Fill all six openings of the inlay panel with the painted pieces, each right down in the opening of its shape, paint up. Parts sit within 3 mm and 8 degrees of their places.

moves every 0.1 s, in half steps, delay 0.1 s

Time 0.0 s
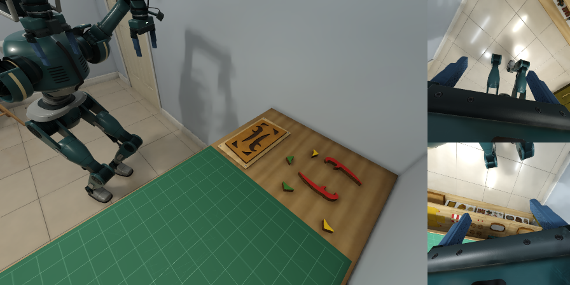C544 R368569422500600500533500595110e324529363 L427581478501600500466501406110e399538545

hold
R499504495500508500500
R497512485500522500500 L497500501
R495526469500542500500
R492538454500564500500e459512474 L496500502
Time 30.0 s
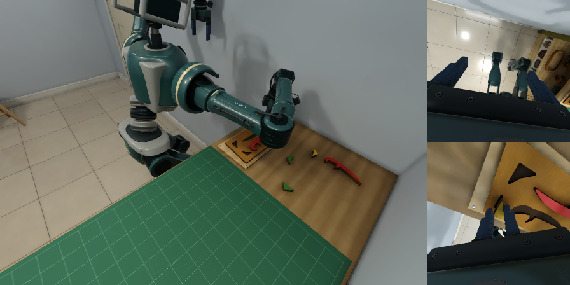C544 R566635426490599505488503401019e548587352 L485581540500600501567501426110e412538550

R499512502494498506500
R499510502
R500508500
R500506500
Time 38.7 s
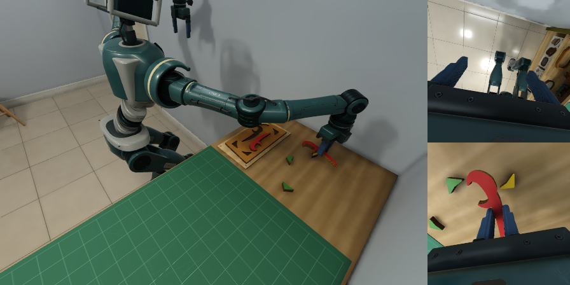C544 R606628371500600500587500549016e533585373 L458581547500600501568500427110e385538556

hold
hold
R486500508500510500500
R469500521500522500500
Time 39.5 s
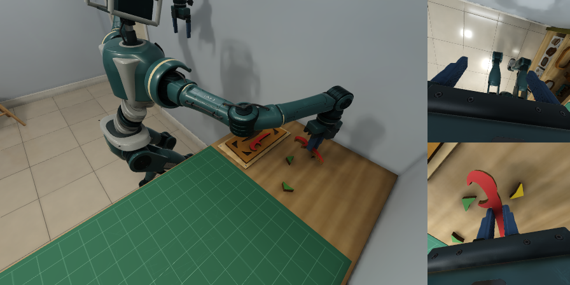C544 R599629376501600499595500532016e524586361 L458581547500600501568501427110e385538556

R390500570504576500500
R389500572504576500500
R389500572504578500500e457500466
R393500569504576500500e466504475
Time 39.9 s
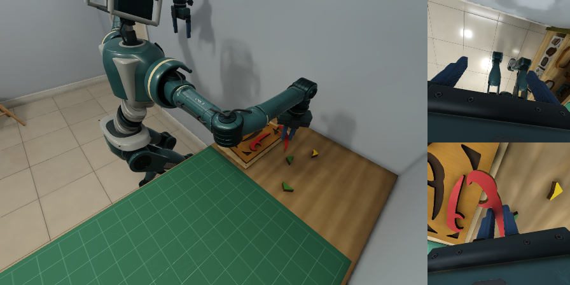C544 R578628389502600500598498482016e512585350 L458581547500600501568501427110e385538556

R400506565504570500500e473504482
R412514555504560500500
R445524535504538500500
R477530516503516499500
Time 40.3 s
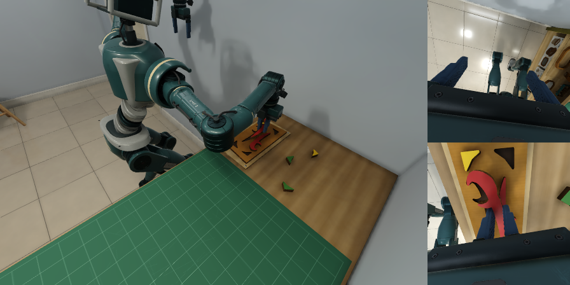C544 R556629403503600500577498436016e506585346 L458581547500600501568501427110e385538556

R496524502502504501500
hold
hold
hold
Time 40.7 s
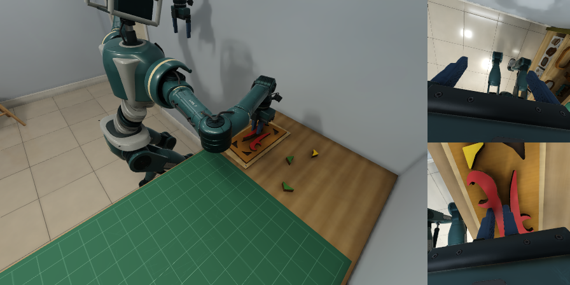C544 R552634406503600501568498427016e505585345 L458581547500600501568501427110e385538556

hold
R499504502
R499508502
R499510502497500501500
R500508500
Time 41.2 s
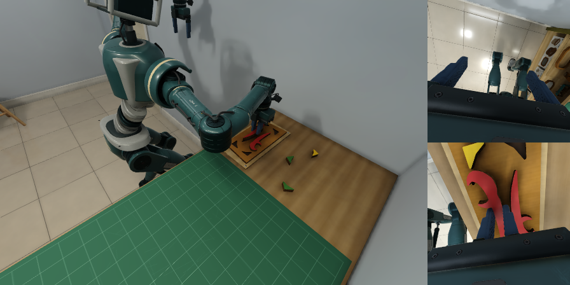C544 R551635406503600501568498427016e505585345 L458581547500600501568501427110e385538556

R500508500
R500508500
R497506498
R493502496
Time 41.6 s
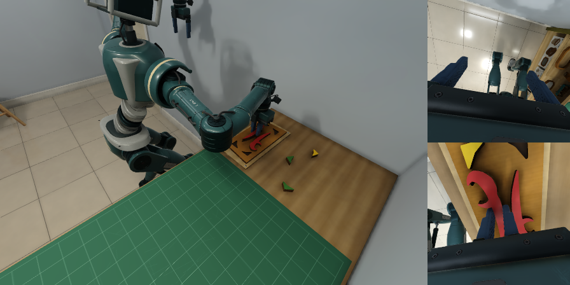C544 R551637406503600500568498427016e505585345 L458581547500600501568501427110e385538556

R495504497
R498506499499500502500
R500508500497500505500
R500508500497500505500
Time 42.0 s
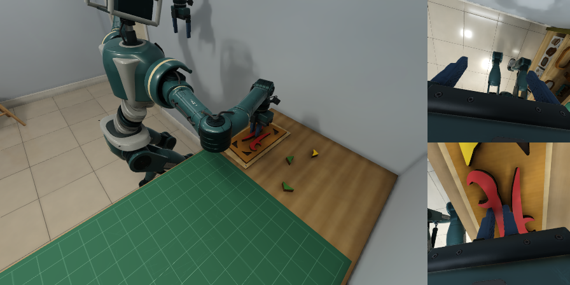C544 R551638405503600500568498427016e505585345 L458581547500600501568501427110e385538556

R500506500497500505500
R500504500
R500502500499500502500
R500502500
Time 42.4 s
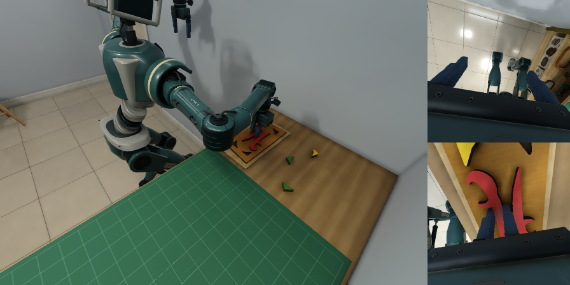C544 R551639405499600498569499427016e507585346 L458581547500600501568501427110e385538556

hold
hold
R500502500500500500507
hold
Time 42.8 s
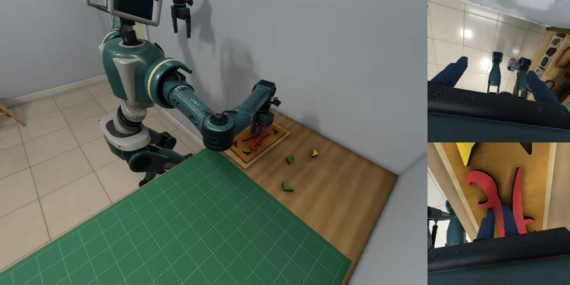C544 R551639405499600498569499427016e507585346 L458581547500600501568501427110e385538556

hold
hold
R502496501
R502482501
R508466498500498500508
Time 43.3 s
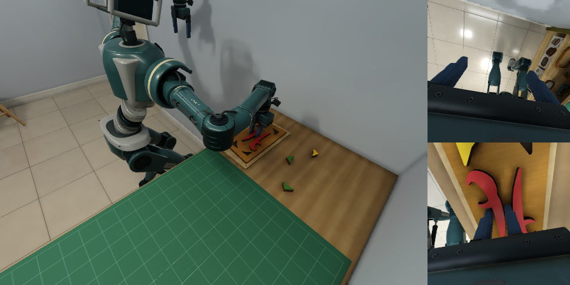C544 R551639405499600498569499427023e507585346 L458581547500600501568501427110e385538556

R540462484500494500500
R576468468500488500500
R606482457500482500500
R619494451500480500500
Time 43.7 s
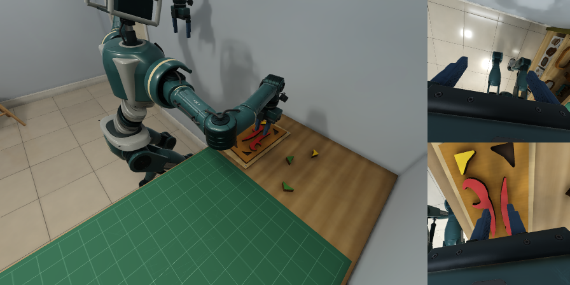C544 R556633403499600498571499429031e509585348 L458581547500600501568501427110e385538556

R622500448500480500500
R625500448499480497500
R622500448499480497500
R619502451499480497500
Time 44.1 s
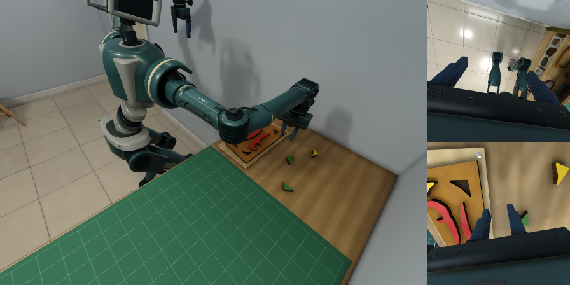C544 R583631392498600499581501441031e519586356 L458581547500600501568501427110e385538556

R601504457499482497500e557500573 Le502500501
R586508464498486496500
R571508469498488496500
R544522479
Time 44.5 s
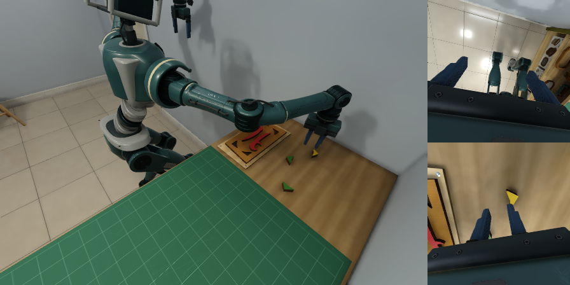C544 R604632383499600500588501452031e532587371 L458581547500600501568501427110e385538556

R521530491499496497500
R507524495
hold
hold
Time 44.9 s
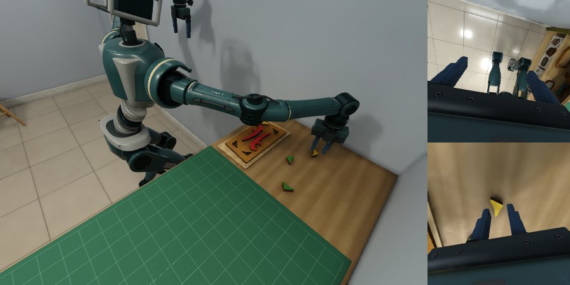C544 R610637381500600500589501455031e535587378 L458581547500600501568501427110e385538556

hold
R499510502500500500497
R496520502
R497526501
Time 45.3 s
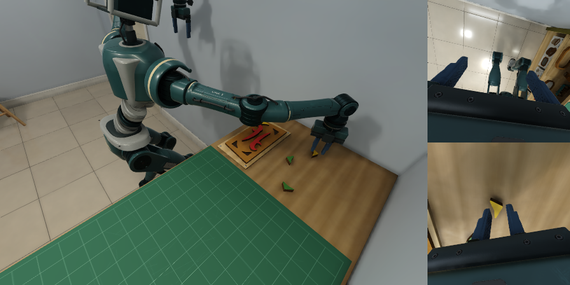C544 R610638381500600500590500455028e535588378 L458581547500600501568501427110e385538557

R498522499
R500512500
hold
hold
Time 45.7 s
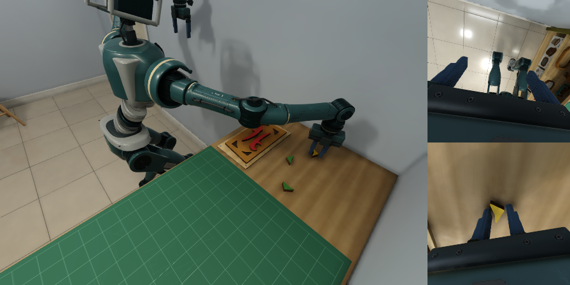C544 R610642381500600500589500455028e535589377 L458581547500600501568501427110e385538557

R500500500500500500497
hold
hold
R500500500500500500497
hold
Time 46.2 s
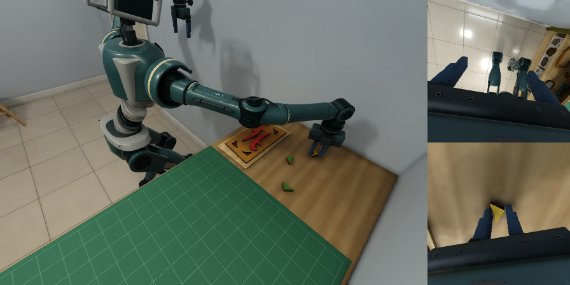C544 R610642381500600500589500455025e535589377 L458581547500600501568501427110e385538557

R500500500500500500497
hold
R500500500500500500497
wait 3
R500500500500500500497
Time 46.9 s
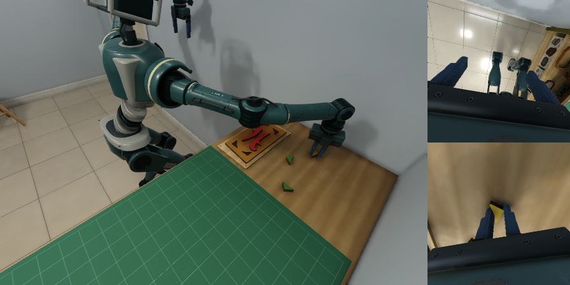C544 R610642381500600500589500455019e535589377 L458581547500600501568501427110e385538556

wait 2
R500484500
R496466500500502500500
R472452500500512500500
R445450498499526497500
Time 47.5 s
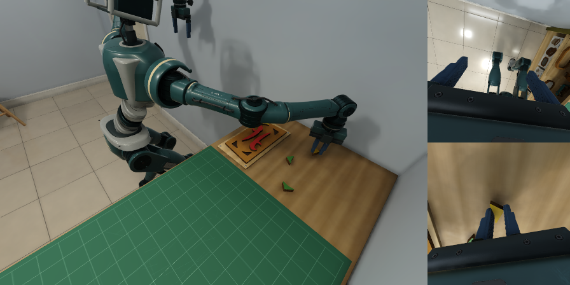C544 R609637381500600500589500454019e535588377 L458581547500600501568501427110e385538556

R420466495499540497500
R401486496499548497500
R389498496502554497500
R380500495502560497500
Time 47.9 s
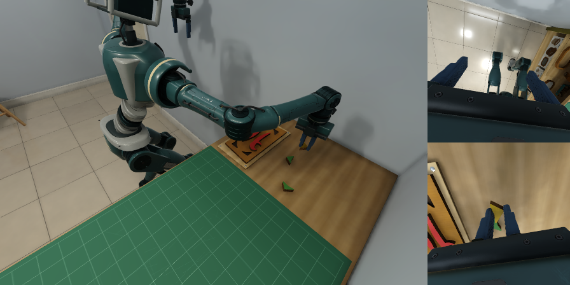C544 R592631380503600498572497430019e522586359 L458581547500600501568501427110e385538556

R374500494502562497500e402494427
R371502495502562497500e400500437
R371502495505564496500
R374502494505562496500
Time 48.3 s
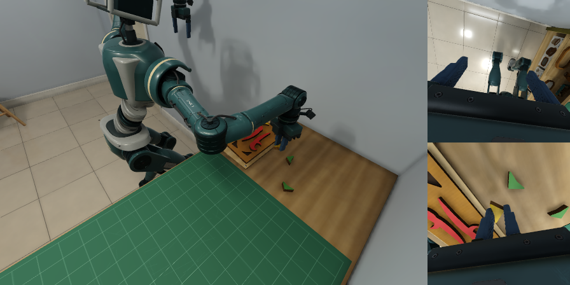C544 R566631379506600496535494406019e502585343 L458581547500600501568501427110e385538557

R381502493504558498500
R392502495502554497500
R423510497502540497500e431502488
R457520498501522498500e458508492
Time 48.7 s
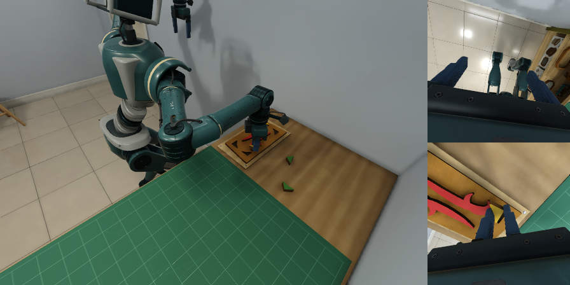C544 R543632377508600495495495400019e481584336 L458581547500600501568501427110e385538557

R484518500500508500500
R496510500
hold
R500500500500500500500
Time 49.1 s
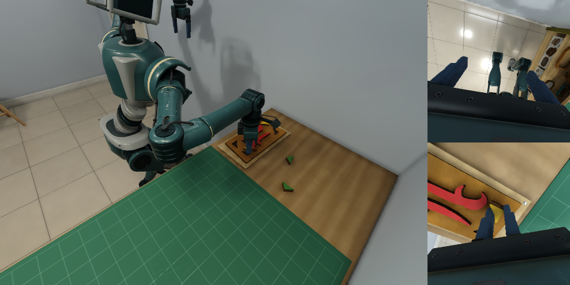C544 R539635377509599494489495401019e475585335 L458581547500600501568501427110e385537557

hold
R500504500
R498510499498500499500
R499512497
R498508499498500499500
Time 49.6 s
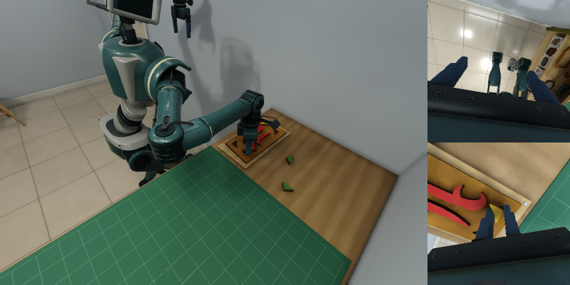C544 R539636377509599494489495401019e475585335 L458581547500600501568501427110e385537557

R498506499
R496504502
R496504502501500503500
R497506501503500506500
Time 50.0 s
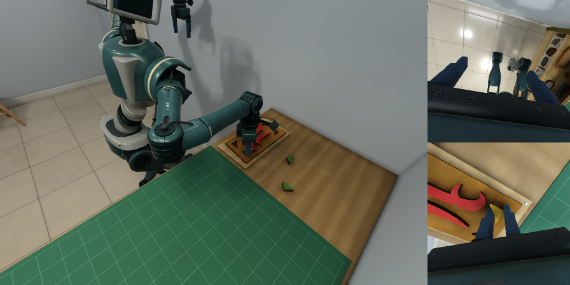C544 R539637377509599493489494401019e474585335 L458581547500600501568501427110e385537557

R500506500506500510500
R503506499507500511500
R503504499506500510500
R501506498503500506500
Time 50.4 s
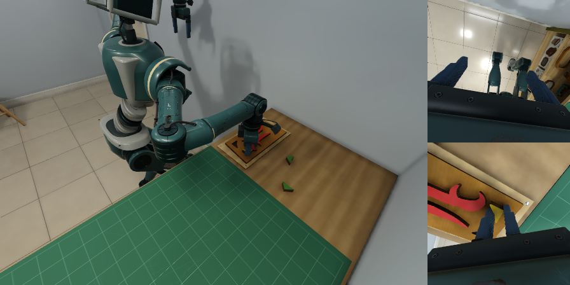C544 R539638377503600497489497401019e476585335 L458581547500600501568501427110e385537557

hold
hold
R503504499500500500500
R503500499
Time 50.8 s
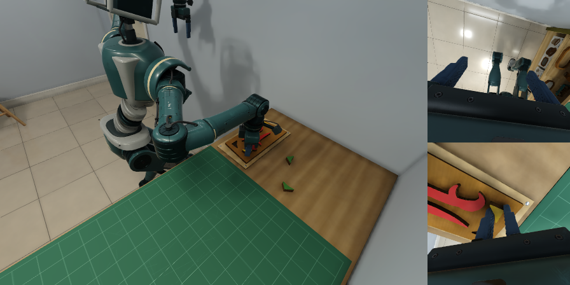C544 R539638377500600498489498401019e477585335 L458581547500600501568501427110e385537557

R503494499
R501492498496500500500
R501490498490500501500
R501492498489500503500
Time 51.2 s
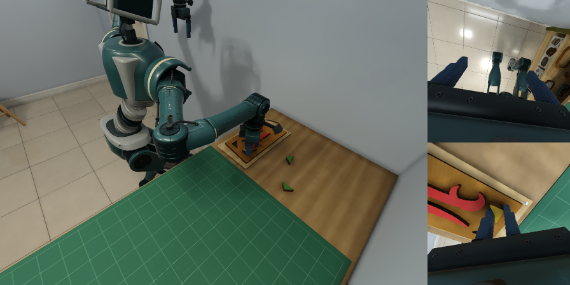C544 R539637377500600497489497401019e477584335 L458581547500600501568501427110e385538557

R501494498489500503500
hold
R499500502497500501500
R500500500
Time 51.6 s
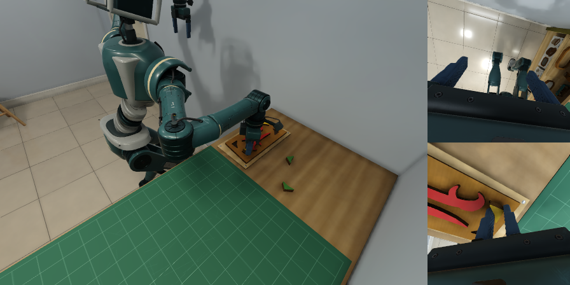C544 R539636377498600490489490401019e480583336 L458581547500600501568501427110e385537557

hold
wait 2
R499500502504502498500
R499502502505502496500
R499506502
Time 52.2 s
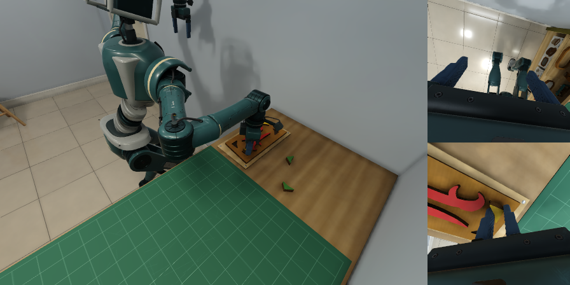C544 R539636377498600490489490401019e480583336 L458581547500600501568501427110e385537557

R500508500
R500508500e500506500
R500506500e500506500
R497504501e498508499
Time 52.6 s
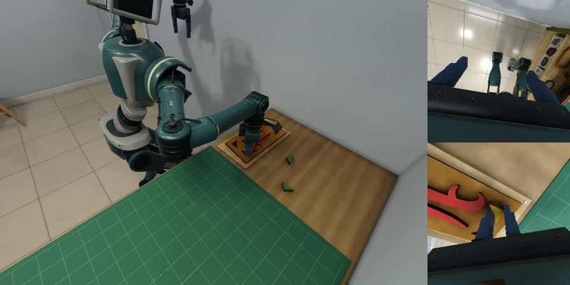C544 R539638377500600492488492401019e479583336 L458581547500600501568501427110e385538557

R496504502e498504499
R496506502502500504500e502496501
R499506502505500507500e506496501
R500506500507500511500
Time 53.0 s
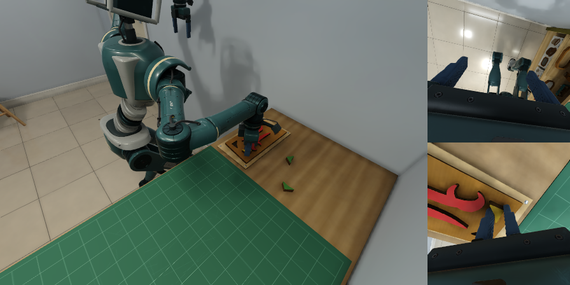C544 R538638377500600492488492401019e479584336 L458581547500600501568501427110e385537557

R502506501507500511500
R502506501507500508500
hold
R500504500501500503500
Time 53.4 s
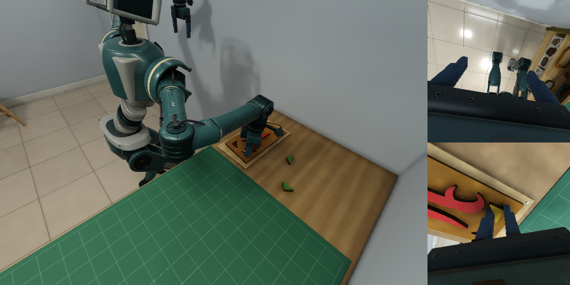C544 R538639377492600498489497401019e481584336 L458581547500600501568501427110e385538557

hold
hold
R500500500
hold
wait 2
